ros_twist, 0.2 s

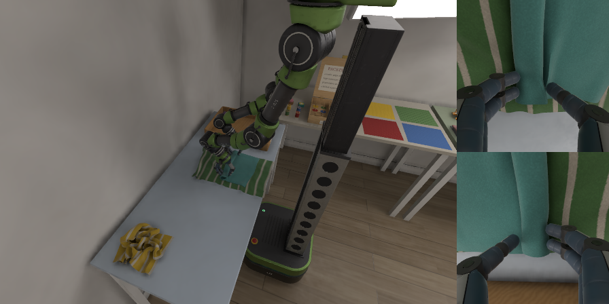R 392 -91 835, -10 0 -100, 100 0 -10, 35, tips 0 -27 145, 12 25 146, -12 26 146. L 383 93 835, -10 0 -100, -100 0 10, 35, tips 0 27 145, 12 -25 147, -12 -25 146. Base. Camera 53 902 1760, 27 -70 -66, -93 -36 0

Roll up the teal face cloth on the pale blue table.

right_twist: {linear: {x: -0.035, y: -0.002, z: 0.019}, angular: {x: 0.00, y: 0.09, z: 0.00}}
right_gripper: {position: 0.035}
right_thumb: {thumb_x: 0.000, thumb_y: 0.000, thumb_z: 0.000}
right_index: {index_x: 0.000, index_y: 0.000, index_z: 0.000}
right_middle: {middle_x: 0.000, middle_y: 0.000, middle_z: 0.000}
left_twist: {linear: {x: -0.033, y: 0.001, z: 0.019}, angular: {x: 0.00, y: 0.10, z: 0.01}}
left_gripper: {position: 0.035}
left_thumb: {thumb_x: 0.000, thumb_y: 0.000, thumb_z: 0.000}
left_index: {index_x: 0.000, index_y: 0.000, index_z: 0.000}
left_middle: {middle_x: 0.000, middle_y: 0.000, middle_z: 0.000}
cmd_vel: {linear: {x: 0.000, y: 0.000}, angular: {z: 0.00}}
